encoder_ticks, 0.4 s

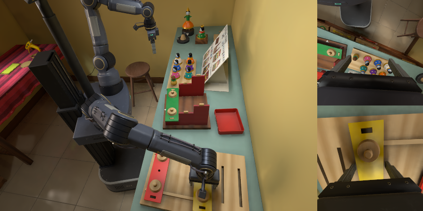R joints 50 49 24 64 -39 63 -92, 488 -550 840, 0 0 -100, -96 29 0, 86. L joints -21 4 -15 104 -19 75 11, 381 248 1082, 0 0 -100, 0 100 0, 110. Torso joints 515. Base. Camera 361 -833 1670, -1 69 -72, 99 -11 -12
2618,2605,2325,2779,1603,2761,1001,86,1811,2096,1875,3229,1828,2902,2175,110,515,0,0,2048

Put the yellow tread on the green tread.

2618,2605,2325,2779,1603,2761,1001,62,1811,2096,1875,3229,1828,2902,2175,110,515,0,0,2048
